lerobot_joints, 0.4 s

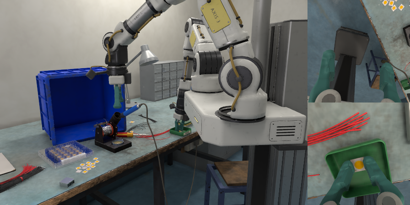R joints 90 50 12 134 19 -11 -56, 141 -437 21, 11 -11 -99, -72 -70 0, 15. L joints -26 18 2 108 -1 54 29, 402 -9 273, 0 0 -100, 0 -100 0, 72. Torso joints 686. Camera 313 835 465, -3 -97 -23, -100 4 -2
{"right_j1.pos": 89.9, "right_j2.pos": 50.0, "right_j3.pos": 12.0, "right_j4.pos": 134.3, "right_j5.pos": 18.9, "right_j6.pos": -11.5, "right_j7.pos": -55.8, "right_grip.pos": 21, "left_j1.pos": -26.5, "left_j2.pos": 17.8, "left_j3.pos": 2.4, "left_j4.pos": 108.2, "left_j5.pos": -0.9, "left_j6.pos": 54.0, "left_j7.pos": 29.3, "left_grip.pos": 100, "t1.pos": 686.1}

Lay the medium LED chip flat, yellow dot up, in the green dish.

{"right_j1.pos": 90.1, "right_j2.pos": 50.7, "right_j3.pos": 12.1, "right_j4.pos": 134.2, "right_j5.pos": 18.7, "right_j6.pos": -12.5, "right_j7.pos": -55.8, "right_grip.pos": 44, "left_j1.pos": -26.5, "left_j2.pos": 17.8, "left_j3.pos": 2.3, "left_j4.pos": 108.2, "left_j5.pos": -0.9, "left_j6.pos": 54.0, "left_j7.pos": 29.2, "left_grip.pos": 100, "t1.pos": 686.2}
